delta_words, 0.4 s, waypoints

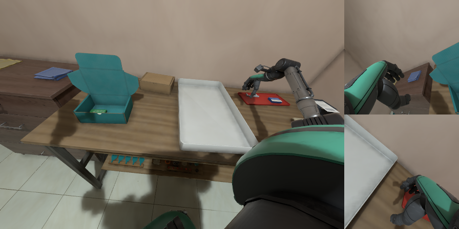R 489 337 606, 0 100 1, 0 -1 100, 71, tips 15 4 124, 21 89 126, 4 90 125, -12 90 122, -27 91 108. L -448 112 302, -26 81 52, 34 58 -74, 45, tips 15 -17 124, 21 -77 125, 4 -77 125, -13 -78 121, -28 -79 109. Base. Head -31 35. Camera 1279, 5 68 73, 100 -8 0

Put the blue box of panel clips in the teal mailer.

R right 1 up 1 tipaway 0 close 1t500500500i500500500m500500500r500500500l500500500 L right 0 close 1t500500500r500501500l500501500 B482411498 E499499
